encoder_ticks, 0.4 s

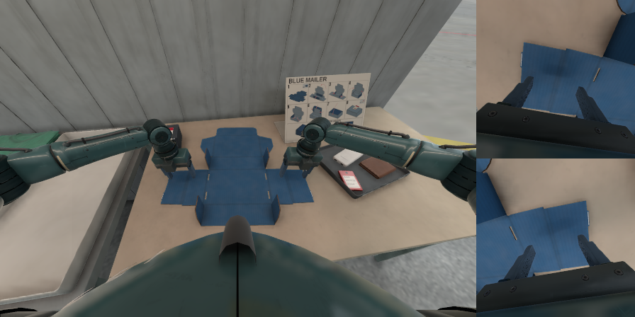R joints 72 45 -87 92 81 -77 46, 482 -213 50, -1 8 -100, 1 -100 -8, 80. L joints 71 46 -86 94 78 -77 49, 477 214 50, 1 -8 -100, 1 -100 8, 80. Torso joints 410. Base. Head 0 47. Camera 109 0 538, 68 0 -73, 0 -100 0
2865,2563,1053,3094,2965,1172,2572,80,2852,2576,1065,3122,2941,1173,2603,80,410,0,0,2048,2047,2582

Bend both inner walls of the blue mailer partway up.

2816,2616,1045,3099,2938,1218,2533,80,2803,2631,1056,3127,2915,1220,2562,80,410,0,0,2048,2046,2581
